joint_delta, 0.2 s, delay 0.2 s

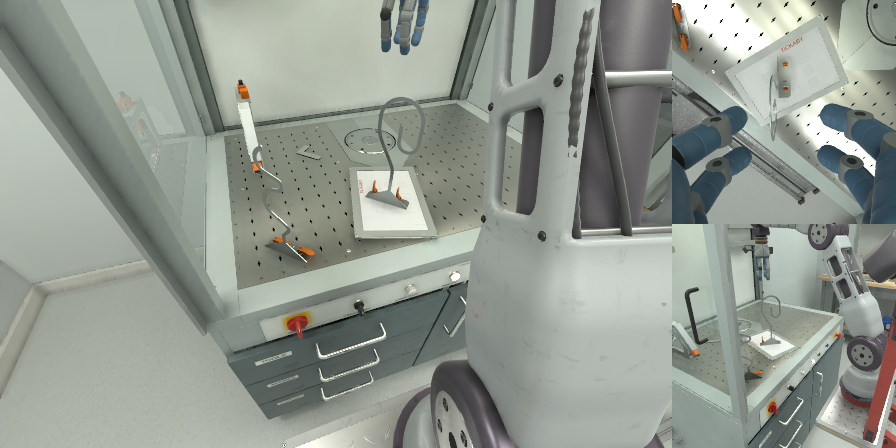R joints 15 26 62 0 92 30, 861 -153 398, 0 0 -100, 71 -70 0, 55, tips 18 -35 146, 18 36 146, -18 35 146, -18 -35 147. Torso joints 404. Camera 292 165 528, 68 -22 -70, -31 -95 0

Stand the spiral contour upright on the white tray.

done
